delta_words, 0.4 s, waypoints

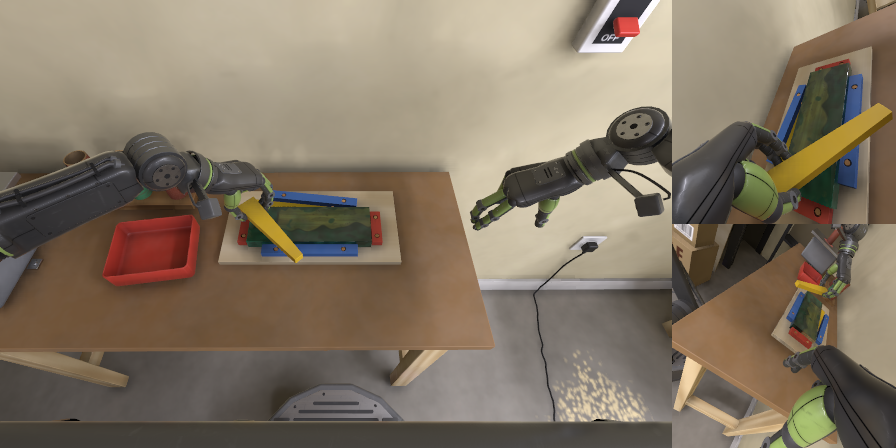R 325 508 347, 0 100 1, -100 0 1, 96, tips 15 -12 123, 23 106 124, 6 106 125, -10 41 66, -21 39 60. L -167 530 391, -1 100 1, -75 0 -66, 31, tips 15 -25 124, 23 -71 125, 7 -71 126, -10 -43 56, -22 -42 51. Base. Head 0 56. Camera 1397, 0 83 56, 100 0 0

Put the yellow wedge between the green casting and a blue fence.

R right 0 tipaway 0t500500500i500500500m500500500l500500500 L left 54 up 1 away 40 ccw 26 close 15t501478494i500505499m499516494r500500500l500500500 B500500500 E500500
